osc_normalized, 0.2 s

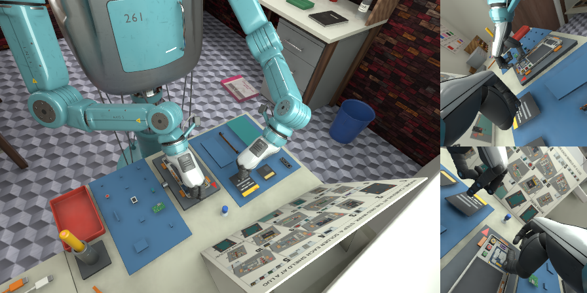R 477 -82 35, 0 0 -100, 100 -7 0, 9, tips 18 30 107, 18 64 108, 6 44 72. L 523 66 51, 0 -1 -100, -9 100 -1, 0, tips 21 -44 80, 17 -47 124, 6 -44 74. Base. Camera 761 -257 641, -47 42 -77, 58 81 9

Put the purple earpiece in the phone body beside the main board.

[-0.099, -0.224, 0.017, 0.006, -0.004, 0.008, 0.79, 0.000, 0.000, 0.000, 0.000, 0.000, 0.000, 0.000, 0.006, 0.009, 0.000, 0.000, 0.000, 0.000, 0.000, 0.000, 1.00, 0.000, 0.000, 0.000, 0.000, 0.000, 0.000, 0.000, 0.000, 0.000, 0.000, 0.000, 0.000]
